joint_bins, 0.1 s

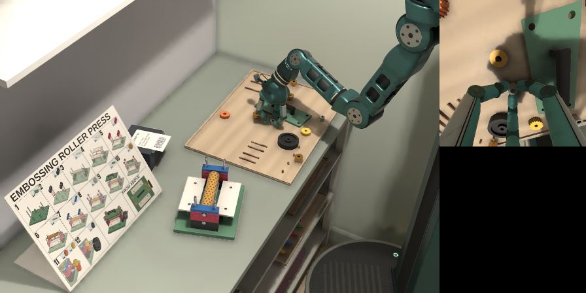R joints 42 14 94 32 -84 129, 431 -235 26, 0 0 -100, -97 -23 0, 16, tips 0 -16 153, 15 8 153, -15 9 152. Torso joints 695. Base. Camera 451 1415 1303, 7 -76 -65, -99 -10 1

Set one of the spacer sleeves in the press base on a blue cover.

128 128 128 128 128 128 17 128 130 130 129 129 130 126 129 130 128 128 128 128
